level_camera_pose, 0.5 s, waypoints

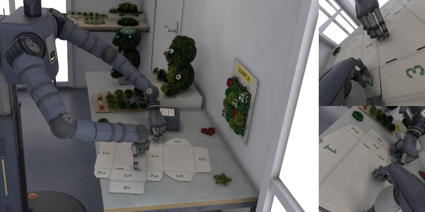R -24 1023 1519, 2 100 3, 3 -3 100, 95, tips 15 -8 124, 21 104 124, 4 101 126, -12 102 122, -28 100 104. L 45 1039 1721, 3 99 -10, -27 10 96, 29, tips 16 -16 107, 16 -78 108, 6 -43 74, -10 -40 66, -22 -39 60. Base. Camera 1038, 3 45 89, 100 -7 0
R494756630502600503503497600095t500500500i500500500m500500500r500500500l500500500 L511760680503599490473510596029t500500500i500500500m500500500r500500500l500500500 B500500500

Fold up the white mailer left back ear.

R494760629500600499503501600091t500503501i500497501m496500502r500501500l500501500 L512756678504599485473515595028t500499500l501500500
